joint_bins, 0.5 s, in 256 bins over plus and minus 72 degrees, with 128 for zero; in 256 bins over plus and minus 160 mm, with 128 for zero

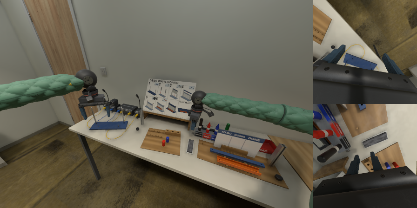R joints 87 72 -85 120 90 -92 4, 643 -399 136, 0 -1 -100, -70 72 0, 33. L joints 100 48 -88 111 -80 97 -116, 716 186 262, 0 0 -100, 0 100 0, 110. Torso joints 588. Base. Camera 151 -23 579, 88 -21 -44, -23 -97 0

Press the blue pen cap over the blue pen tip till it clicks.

125 108 127 127 124 130 147 76 128 128 128 128 128 128 128 255 126 128 128 128
